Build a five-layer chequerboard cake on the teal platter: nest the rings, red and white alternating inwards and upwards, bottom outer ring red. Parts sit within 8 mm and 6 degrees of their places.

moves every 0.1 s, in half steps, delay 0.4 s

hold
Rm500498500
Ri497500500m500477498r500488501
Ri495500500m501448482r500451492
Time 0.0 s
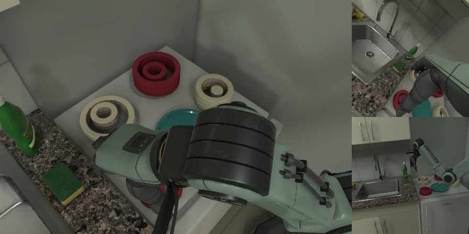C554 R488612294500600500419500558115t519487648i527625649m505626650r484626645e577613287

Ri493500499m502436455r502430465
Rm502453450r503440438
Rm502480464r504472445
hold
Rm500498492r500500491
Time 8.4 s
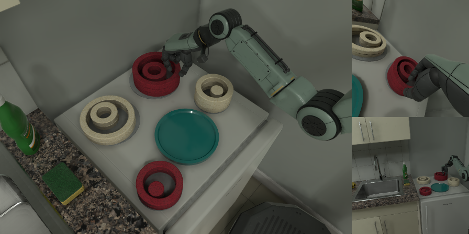C554 R507669422495600502413495549014t519533649i521579650m508552590r486548580e595630348

R502518499
R500512500t501503500i500498500
R500506500t501506500i501495500
R500504500
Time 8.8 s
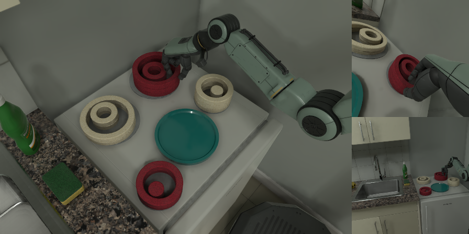C554 R507674423495600502413495549014t519533649i521579650m508552590r486548580e596630348

Rt500505500i500495500
R500502500t500505500i500495500
Rt500501500i500499500
Rt501505498i501496498m500500499r500500499
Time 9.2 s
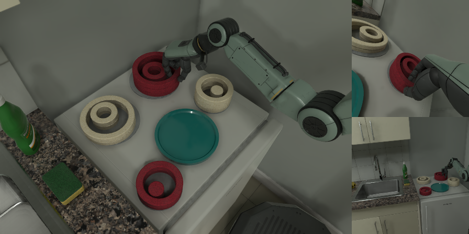C554 R507676423495600502413495549007t520538649i521575650m508552590r486548580e596631347

Rt501508497i502492497m500499496r500500496
Rt501509497i501491497
Rm500500496r500500496
R502496499502500504500m500500496r500500497
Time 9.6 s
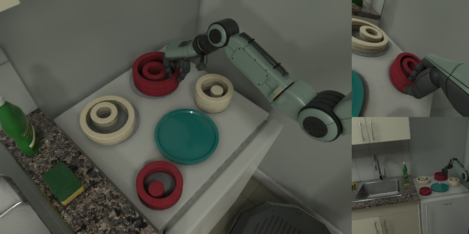C554 R507677423495600502413495549005t520539649i521573650m508552590r486548580e596631347

R502490499504500507500m500500496r500500497
R504484498507500510500m500500496r500501497
R505478497509500513500m500500496r500501497
R504462495508500516500
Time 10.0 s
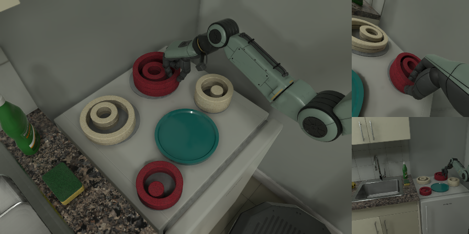C554 R507677423494600503413494549003t520540648i521573650m508552585r486548575e597631347

R508448489507498514500m500500496r500501497
R521446462506492508500
R539458431503486501500
R548476413499480498500t500506498i502491497m500501498r500501498
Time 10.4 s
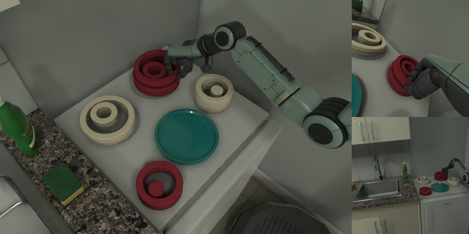C554 R508671422485598509414483548003t520541648i521573650m508552580r486549571e601634343

R549492407498478496500
R551504407500476496500
R549514408500474496500
R550524409500474496500
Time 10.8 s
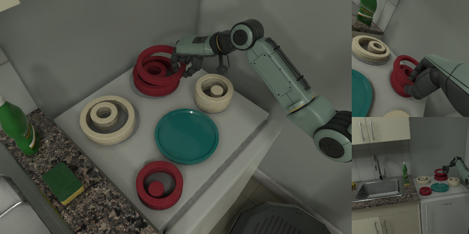C554 R515662409481598510410479539003t520541648i521573650m508553577r486550569e609639334

R549530410498476496500
R543536417498478496500
R537540427498482496500
R527540443499486498500
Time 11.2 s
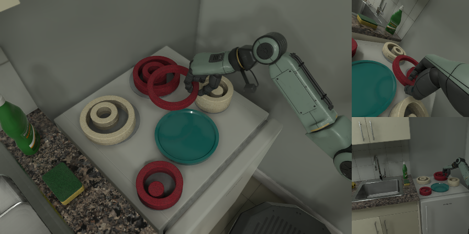C554 R526664389482598508404481522003t520541648i522573650m508553576r486551568e620643322

R519534459499490498500
R513526473499494498500
R510516484
R505508493
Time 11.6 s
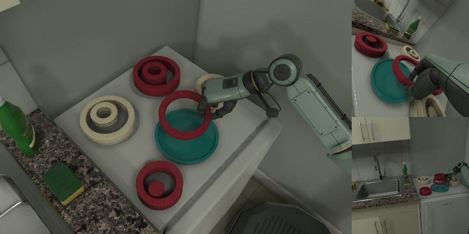C554 R534672373483598506402483508003t519541648i522573650m508553576r486551568e630644310

hold
hold
hold
hold
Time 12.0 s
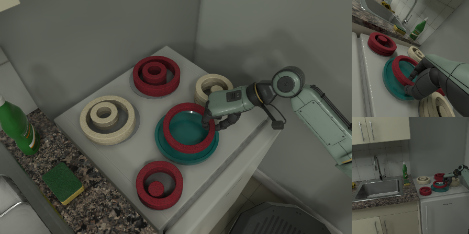C554 R537676368484599505402484506003t519541648i522573650m508553576r486551568e633644307

hold
hold
hold
hold
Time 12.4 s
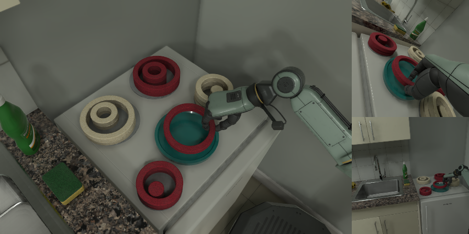C554 R537676369484599505402484506003t519541648i522573650m508553576r486551568e633644307

R500514500493500499500t502506499m500501500r500501500
R500526500488500495500t501505499i500493498
R500524500491500496500t500502500i500498500m500500501r500499500
R500516500t499500500i500501500m500499500r500499500
R500510500t500499500
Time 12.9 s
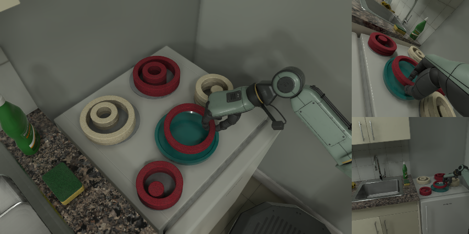C554 R537678368484599503401484506003t520541648i522573650m508553576r486551568e632644308

R501504497t500499500
Rt500498500i500501500
R500502500t500497500i500503500
Rt500497500
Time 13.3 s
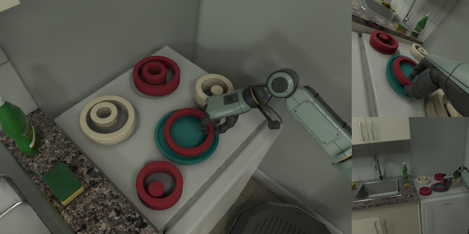C554 R537682368487599499401487507005t519540648i522575650m508553576r486551568e631644309

Rt500497500m500499504r500499503
Rt500497500i499502500m500499507r500499506
Rm500500507r500497508
R500498500t500498500m500500507r500498508
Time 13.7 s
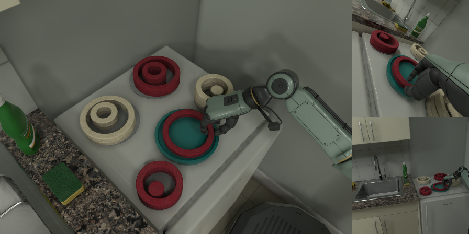C554 R537682368486599499401486507009t519537648i522577650m508553576r486551568e631644308

R500488500m500500506r500499506
R501476502t500499501m500500506
R504462507500496500500m500500503
R506452517501490497500m499501502
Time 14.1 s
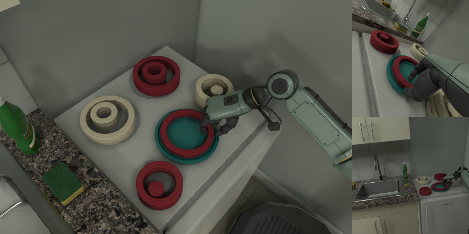C554 R537682368486599499401486507012t519534648i521579650m508552583r486548576e631644308

R512448541502486495500
R519452564502480495500
R528466582501474493500
R532478594502472490500r500500501
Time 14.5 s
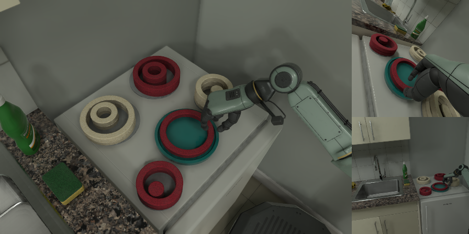C554 R538674370487599499401487503013t519533649i521579650m508552589r486548579e629644311

R534488597502472490500
R533494595502472490500
R530502590503474492500
R527506580504478494500
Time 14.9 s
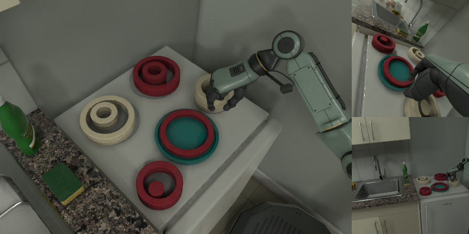C554 R544666387492600499401492485013t519533649i521579650m508553589r486548579e619642328

R524510564502484495500
R518510549502490495500
R512508532503494496500
R507504519502496499500
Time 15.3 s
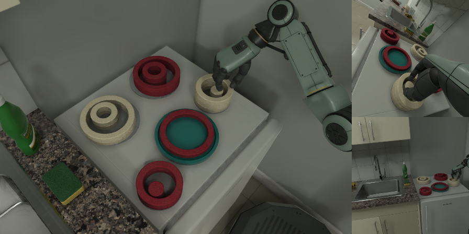C554 R551667407497600499406497466013t519533649i521579650m508553589r486548580e613635348

hold
R499500503
hold
hold
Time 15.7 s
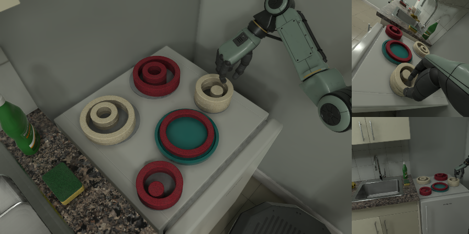C554 R554668415500600500408499460013t519533649i521579650m508553589r486548580e612632355

hold
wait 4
R502512499
R502526499
R500528500
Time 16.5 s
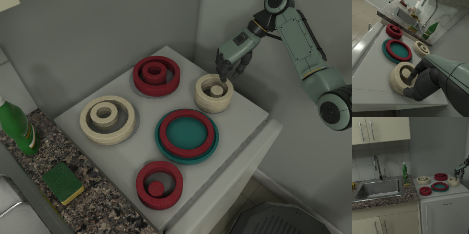C554 R554668415500600500408500460013t519533649i521579650m508553589r486548580e611632355

R500522500
R500516500
R500512500t501503500i500499500
Rt500506500i500495500
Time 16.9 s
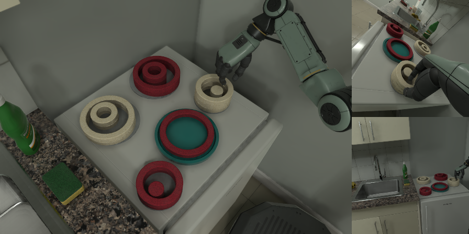C554 R554673415500600500408500460013t519533649i521579650m508553589r486548580e612632354

R500504500t500506500
R500502500t500506500i500495500
R500502500t500506500i500495500
Rt500501500i500499500
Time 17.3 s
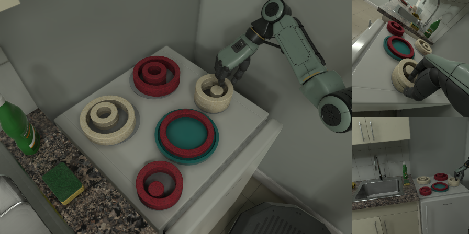C554 R554676415500600500408500460010t519536649i521578650m507553589r486548580e612632354

Rt501504498i501496498m500500499r500500499
Rt501508497i501492497m501500496r500500496
Ri501493498
R500498500m500500496r500500496
R502492499i501493498m500500496r500500497
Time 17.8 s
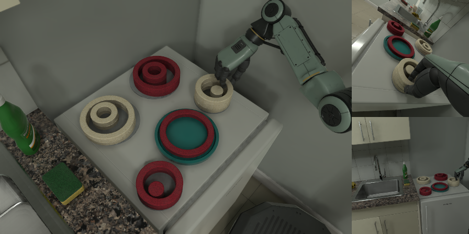C554 R554676415500600500408500460004t519540650i521574651m507553589r486548580e612632354

R500484500m500500496r500500497
R500470500m500500496r500501497
R498458496m500500496r500501497
R492452484500504500500
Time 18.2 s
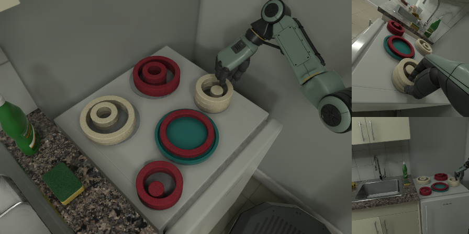C554 R554676415500600500408500460003t520541649i521573650m508553585r486548575e612632354

R483454466500508500500m500500497r500501497
R470470441499514498500m500500497r500501497
R459488420499520498500
R456500413501522497500m500501498r500501498
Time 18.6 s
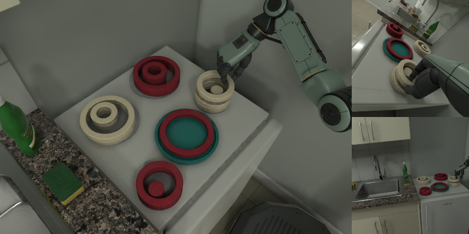C554 R554668415500600500408500460003t520541648i521573650m508553580r486549572e612632354

R456506413501524497500
R456512413500526500500
R457516416500524500500
R459520424502520499500
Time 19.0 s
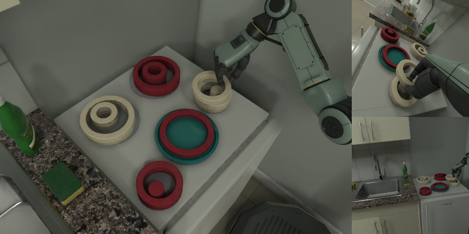C554 R547663400501600501404501472003t520541648i521573650m508553577r486550568e612637341

R465524435500518500500
R474522448500514500500
R478520462500508500500
R486516476501504502500
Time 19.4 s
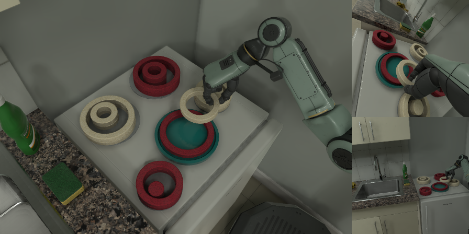C554 R537666381503600501401504491003t520542648i521573650m508554576r486551567e615642327

R493510486
R496504493498502501500
hold
hold
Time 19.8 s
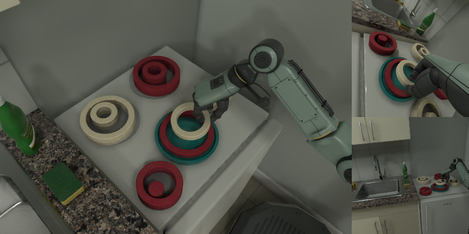C554 R531671371504600501400504500003t520542648i521573650m508554576r486551567e618643321

hold
R501508497499500498500
R500518496499500494500
R499522498
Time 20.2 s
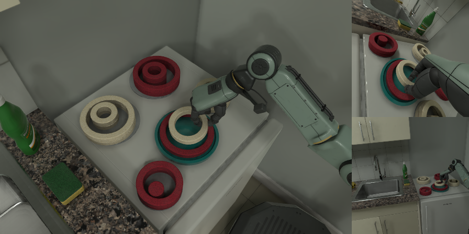C554 R530672370504600501400504501003t520542648i521573650m508554576r486551567e619643320

R500522500t500504499i501495499r500501500
R502520499t500501500i500498500r500501500
R500516500500500500500t500499500i500501500r500499500
R500510500r500499500
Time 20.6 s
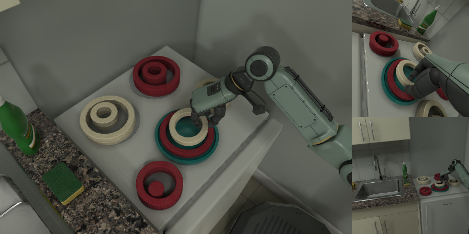C554 R530674369507600500400507501003t520542648i521573650m508554576r486551567e618643320

R500504500t500499500
R500502500t500499500i500501500
R500502500t500497500i499503500
Rt500496500i499504500
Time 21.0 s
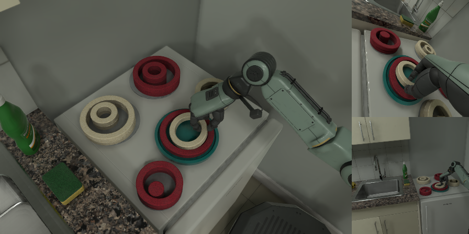C554 R530679369507600500400507501004t519541648i521574650m508554576r486551567e619643320

Rt500495500m500500502r500499502
Rt500496500m500498505r500499506
Rm500499509r500498509
R500498500t500498500m500499505
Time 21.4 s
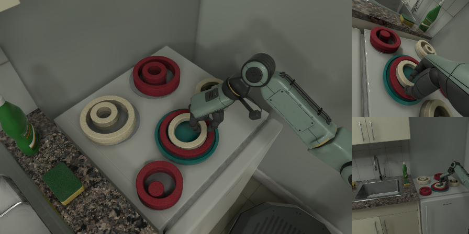C554 R530679369507600500400507501008t519539648i521576650m508554576r486551567e619643319

R500488500t500498500i500501500m500500503r500499506
R499476503m500500503
R491464513500504500500
R484456526500508500500r500500501
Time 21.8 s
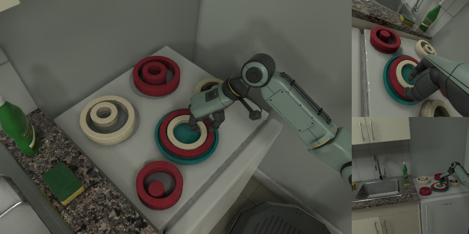C554 R530679369507600500400507501012t519534648i520579650m508552582r486549575e619643319

R471456549501510502500m499500503
R460462567499512503500
R451470581498514501500m500500503
R448480587500518500500m500500502
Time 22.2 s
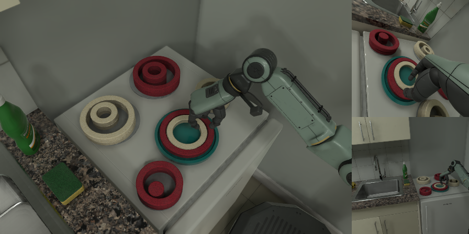C554 R529673371507600500400507503015t519533648i520580650m508552586r486548579e616642323

R446488588501518502500
R446494588502518504500
R445500591502520504500
R447506590504518503500
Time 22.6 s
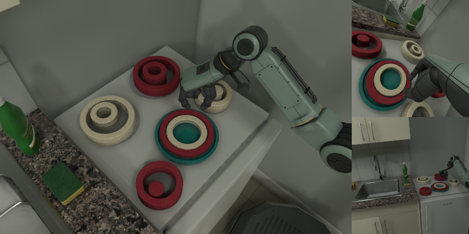C554 R520665387506600499401506513015t519533648i520580650m508552589r486548579e603637335

R451510584504516503500
R455512575502514504500
R464512561502510504500
R473512548504506503500
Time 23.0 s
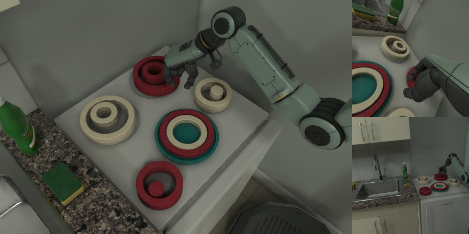C554 R508664407505600498404505527015t519533648i520580650m508552590r486548579e592629348

R482510531503504501500
R489508519503504501500
R495504507
R498502501
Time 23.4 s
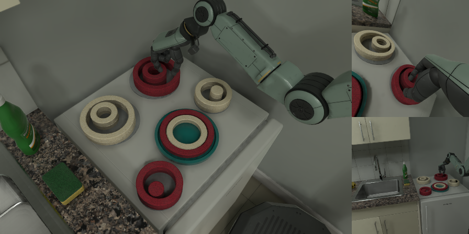C554 R498667422504600497407504535015t519533648i520580650m508552590r486548579e585621357

hold
hold
R499512498
R499524498
